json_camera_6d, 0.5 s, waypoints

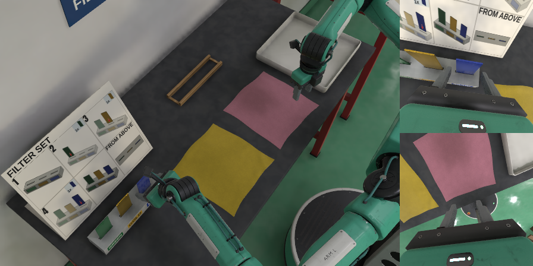R 342 -136 1396, 1 56 83, 79 -52 34, 49. L -163 168 1315, -56 3 83, 60 -67 44, 72. Base. Camera 1267, 0 -56 -83
{"right": {"position": [0.342, -0.136, 1.396], "rotation": [-0.619, -0.650, 0.441, 0.785, -0.518, 0.339], "gripper": 0.049}, "left": {"position": [-0.163, 0.168, 1.315], "rotation": [-0.568, -0.742, -0.356, 0.600, -0.670, 0.437], "gripper": 0.072}, "base": [0.000, 0.000, 0.000]}

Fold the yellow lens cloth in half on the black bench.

{"right": {"position": [0.293, -0.116, 1.448], "rotation": [-0.028, -0.831, 0.555, 1.000, -0.027, 0.011], "gripper": 0.040}, "left": {"position": [-0.084, 0.149, 1.291], "rotation": [-0.445, -0.883, -0.148, 0.784, -0.464, 0.412], "gripper": 0.040}, "base": [0.000, 0.000, 0.000]}
